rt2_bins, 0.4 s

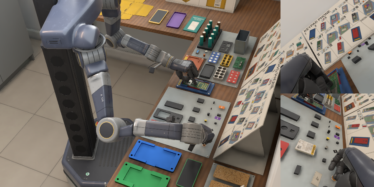R 488 -370 783, -11 8 -99, 53 85 1, 21, tips 16 22 106, 17 72 107, 6 43 74, -10 40 66, -22 39 60. L 480 -11 780, 58 -27 -77, -70 32 -64, 0, tips 21 -44 81, 16 -52 126, 6 -44 74, -10 -40 66, -22 -38 59. Base. Camera 439 -1351 1992, -11 72 -69, 99 10 -6

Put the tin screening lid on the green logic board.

0 122 132 113 128 128 128 200 128 128 128 128 128 128 128 128 128 128 128 128 128 128 128 111 161 162 138 149 128 255 128 127 128 128 127 128 128 128 128 128 128 128 128 128 128 128 128 128
